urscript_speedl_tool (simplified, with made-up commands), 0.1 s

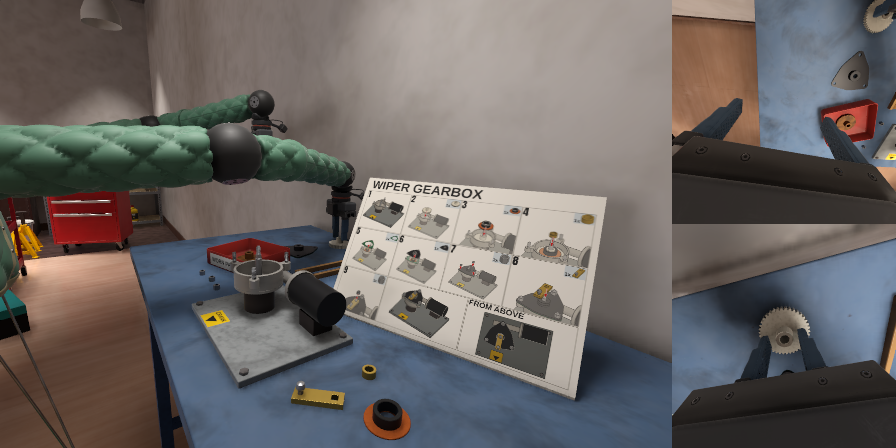R 22 286 1096, 0 100 -1, 58 -1 -81, 38. L -260 60 1188, 0 100 0, 44 0 -90, 110. Camera 1183, 1 22 98, 100 -3 0

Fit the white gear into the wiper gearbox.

right: speedl(in_tool([0.000, 0.000, 0.022, 0.00, 0.00, 0.00]), a=5)
right: rq_move(167)
left: speedl(in_tool([0.002, 0.006, 0.000, 0.00, 0.00, 0.00]), a=5)
left: rq_move(0)
